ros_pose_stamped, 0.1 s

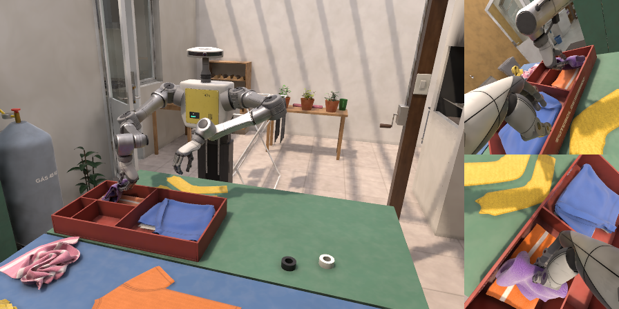R 743 -153 913, 1 -62 -78, -2 78 -62, 6, tips 15 32 136, 26 53 135, 8 55 136, -12 52 131. L 624 108 988, 9 -5 -100, -85 52 -10, 34, tips 14 -26 134, 25 -76 135, 7 -76 135, -12 -77 132. Base. Camera 1932 759 1595, -90 -28 -34, -30 95 2
right_pose: {position: {x: 0.7434, y: -0.1531, z: 0.9135}, orientation: {x: -0.010, y: 0.944, z: -0.331, w: 0.004}}
right_gripper: {position: 0.0055}
right_thumb: {thumb_x: 0.0154, thumb_y: 0.0322, thumb_z: 0.1355}
right_index: {index_x: 0.0257, index_y: 0.0529, index_z: 0.1353}
right_middle: {middle_x: 0.0085, middle_y: 0.0550, middle_z: 0.1365}
right_ring: {ring_x: -0.0118, ring_y: 0.0520, ring_z: 0.1314}
left_pose: {position: {x: 0.6237, y: 0.1084, z: 0.9879}, orientation: {x: -0.487, y: 0.872, z: -0.043, w: 0.025}}
left_gripper: {position: 0.0342}
left_thumb: {thumb_x: 0.0145, thumb_y: -0.0257, thumb_z: 0.1340}
left_index: {index_x: 0.0247, index_y: -0.0760, index_z: 0.1353}
left_middle: {middle_x: 0.0066, middle_y: -0.0762, middle_z: 0.1354}
left_ring: {ring_x: -0.0118, ring_y: -0.0768, ring_z: 0.1317}
base: {forward: 0.0000, left: 0.0000, turn_left: 0.000}

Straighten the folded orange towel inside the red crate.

right_pose: {position: {x: 0.7434, y: -0.1441, z: 0.9032}, orientation: {x: -0.009, y: 0.946, z: -0.323, w: 0.007}}
right_gripper: {position: 0.0000}
right_thumb: {thumb_x: 0.0214, thumb_y: 0.0744, thumb_z: 0.1175}
right_index: {index_x: 0.0191, index_y: 0.0326, index_z: 0.1256}
right_middle: {middle_x: 0.0052, middle_y: 0.0413, middle_z: 0.1295}
right_ring: {ring_x: -0.0117, ring_y: 0.0511, ring_z: 0.1311}
left_pose: {position: {x: 0.6236, y: 0.1083, z: 0.9879}, orientation: {x: -0.487, y: 0.872, z: -0.043, w: 0.025}}
left_gripper: {position: 0.0346}
left_thumb: {thumb_x: 0.0148, thumb_y: -0.0259, thumb_z: 0.1341}
left_index: {index_x: 0.0247, index_y: -0.0759, index_z: 0.1353}
left_middle: {middle_x: 0.0066, middle_y: -0.0756, middle_z: 0.1353}
left_ring: {ring_x: -0.0118, ring_y: -0.0762, ring_z: 0.1316}
base: {forward: 0.0000, left: -0.0002, turn_left: 0.000}
